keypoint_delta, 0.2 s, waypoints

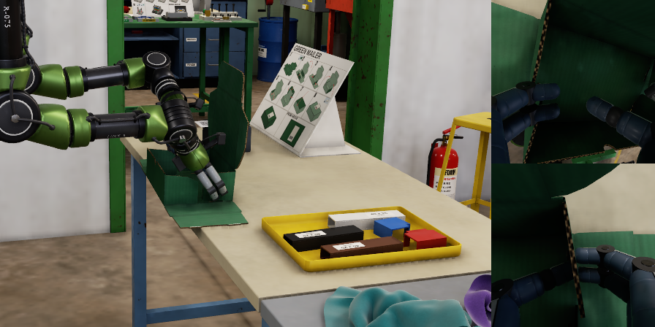R -46 564 1778, 50 85 17, 33 0 -94, 0, tips 0 -4 124, 12 9 131, -12 10 132. L -142 515 1962, 23 94 -27, 39 -34 -85, 26, tips 0 22 129, 12 -21 131, -12 -20 130. Base. Camera 1384, 1 26 96, 100 -3 0

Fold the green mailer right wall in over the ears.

R500505499498501501498501501t500510495i500487493m500483488 L494508496504497495498501501t500500500i500499500m500494504 B500500500
